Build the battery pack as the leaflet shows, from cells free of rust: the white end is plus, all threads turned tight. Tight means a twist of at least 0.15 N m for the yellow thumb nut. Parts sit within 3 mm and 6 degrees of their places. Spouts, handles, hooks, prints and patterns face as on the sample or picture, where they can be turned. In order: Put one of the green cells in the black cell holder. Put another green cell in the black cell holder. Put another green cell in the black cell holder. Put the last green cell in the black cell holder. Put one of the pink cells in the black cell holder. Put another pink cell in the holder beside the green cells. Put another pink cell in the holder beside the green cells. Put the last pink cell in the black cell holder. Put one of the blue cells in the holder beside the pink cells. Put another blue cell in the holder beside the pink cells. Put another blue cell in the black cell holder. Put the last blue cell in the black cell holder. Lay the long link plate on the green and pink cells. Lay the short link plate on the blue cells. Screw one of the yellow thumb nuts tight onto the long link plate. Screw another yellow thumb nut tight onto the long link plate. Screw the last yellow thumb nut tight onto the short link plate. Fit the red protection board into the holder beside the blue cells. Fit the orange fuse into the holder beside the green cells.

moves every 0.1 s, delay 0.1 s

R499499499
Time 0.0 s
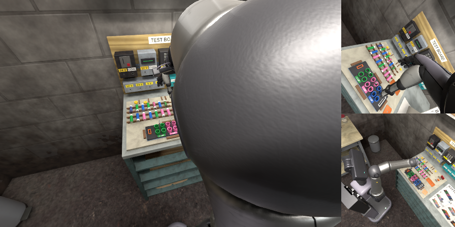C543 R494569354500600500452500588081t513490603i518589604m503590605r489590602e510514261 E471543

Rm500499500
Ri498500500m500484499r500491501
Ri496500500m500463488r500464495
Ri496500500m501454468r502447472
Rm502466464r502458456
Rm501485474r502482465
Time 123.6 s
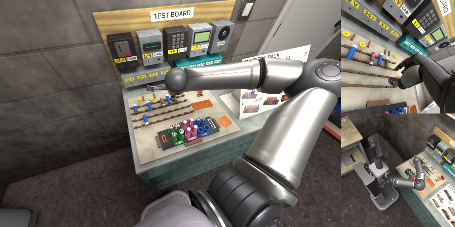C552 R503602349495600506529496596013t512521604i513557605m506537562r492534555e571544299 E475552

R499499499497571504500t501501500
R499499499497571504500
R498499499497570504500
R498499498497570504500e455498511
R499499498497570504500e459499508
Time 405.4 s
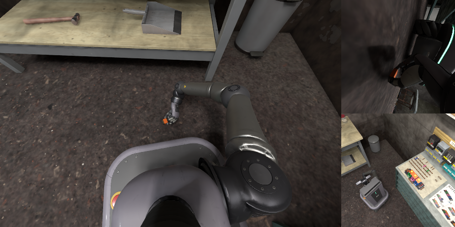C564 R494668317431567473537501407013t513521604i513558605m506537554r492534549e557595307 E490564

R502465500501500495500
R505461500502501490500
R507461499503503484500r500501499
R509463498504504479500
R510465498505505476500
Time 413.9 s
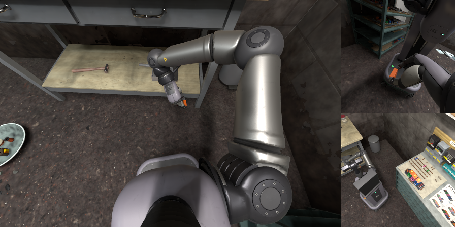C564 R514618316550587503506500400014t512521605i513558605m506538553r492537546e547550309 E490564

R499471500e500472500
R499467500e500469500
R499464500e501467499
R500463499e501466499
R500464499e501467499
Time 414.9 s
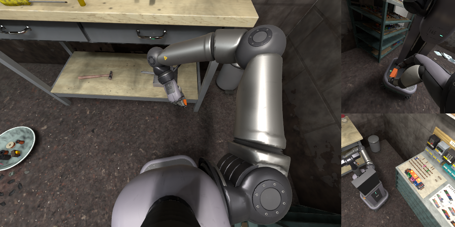C564 R514616316550587503506500400014t512521605i513558605m506538553r492537546e548550309 E490564

R500469500e500470500
R500470500t502510498e500470500
R499469499e500470500
R499470499e500470500
R499470499e500470500
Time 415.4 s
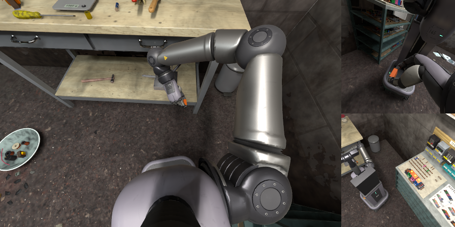C564 R514616316550587503506500400014t513521605i513558605m506538553r492537546e548548309 E490564

R500469499e500470500
R500470499e500470500
R500470499e500470500
R499469499e500470500
R499469500e500470500
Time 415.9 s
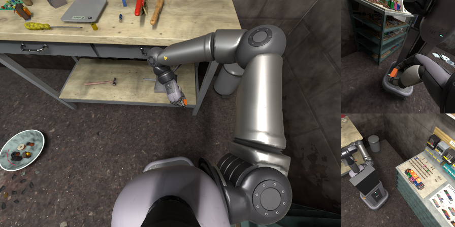C564 R514616316550587503506500400014t513521605i513558605m506538553r492537546e548548309 E490564

R499468500e500469500
R499469499e500469500
R500469499e500469500
R500469499e500469500
R500468499e500469500
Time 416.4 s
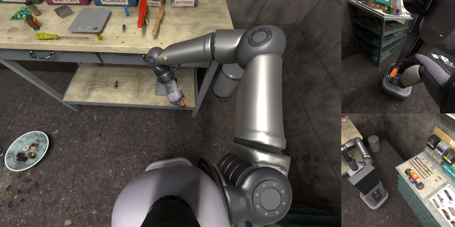C564 R514616316550587503506500400014t513521605i513558605m506538553r492537546e547550309 E490564

R499468499e500469500
R499469499t500510498e500469500
R499468499e500469500
R499469499e500470500
R499469500e500470500
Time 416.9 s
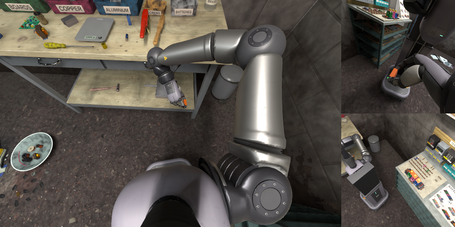C564 R514616316550587503506500400014t513521605i513558605m506538553r492537546e547550309 E490564

R500470500e500470500
R500469500e500470500
R500470499e500470500
R499469499e500470500
R499470499e500470500
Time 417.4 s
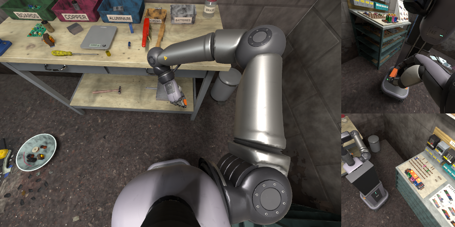C564 R514616316550587503506500400014t513521605i513558605m506538553r492537546e547550309 E490564

R499472499e500471500
R499475499e499473501
R499479499e499476501
R499483499e500482501
R499488499e500489501
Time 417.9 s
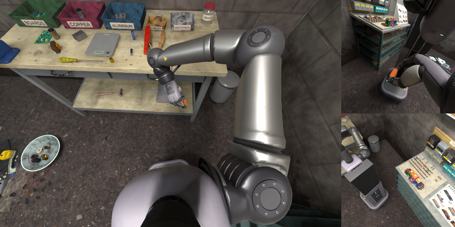C564 R514617316550587503506500400014t513521605i513558605m506538553r492537546e547550309 E490564

Re500493500
hold
hold
hold
hold
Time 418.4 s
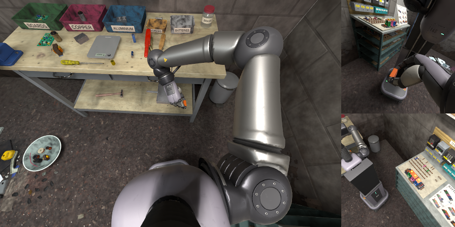C564 R514618316550587503506500400014t513521605i513558605m506538553r492537546e547551309 E490564

B500500497
B499499491
B498498483
B498498476
B497498469
B496497463
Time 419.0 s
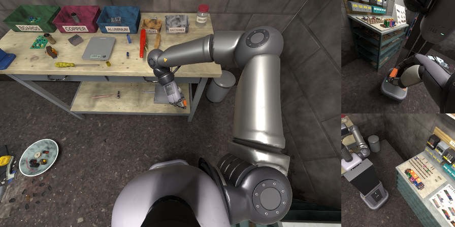C564 R514618316550587503506500400014t513521605i513558605m506538553r492537546e547550309 E490564

B496496457
B495496450
B495496444
B494495439
B494495435
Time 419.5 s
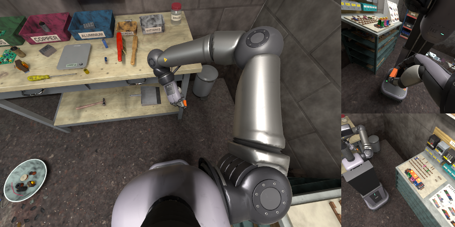C564 R514618316550587503506500400014t513521605i513558605m506538553r492537546e547550309 E490564

B493495430
B492494426
B492494422
B492494419
B492494416
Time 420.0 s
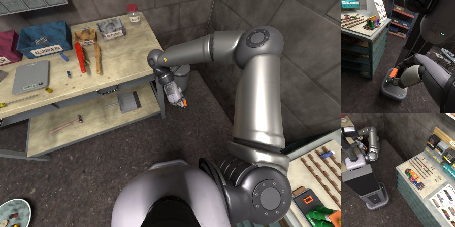C564 R514618316550587503506500400014t513521605i513558605m506538553r492537546e547550309 E490564

R499499499 B491493414
B491493413
B491493412
B492493412
B491494412
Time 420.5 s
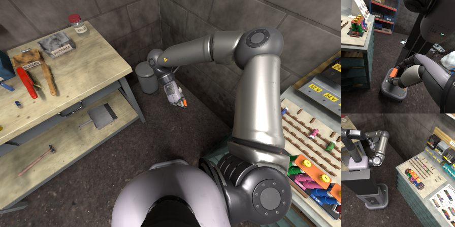C564 R514618316550587503506500400014t513521605i513558605m506538553r492537546e550550307 E490564

B491494413
B491494414
B492493417
B492493419
B493494422
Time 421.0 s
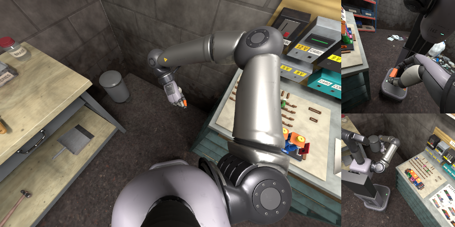C564 R514618316550587503506500400014t513521605i513558605m506538553r492537546e547550309 E490564

B493495425
B493495430
B493495435
B494495440
Rt499510497 B495495444
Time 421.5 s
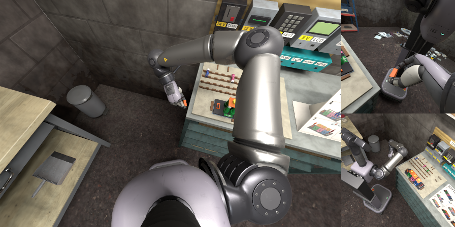C564 R514618316550587503506500400014t513521605i513558605m506538553r492537546e547550309 E490564

B495496450
B496497456
B496497463
B497497470
Rt502510498 B498498477
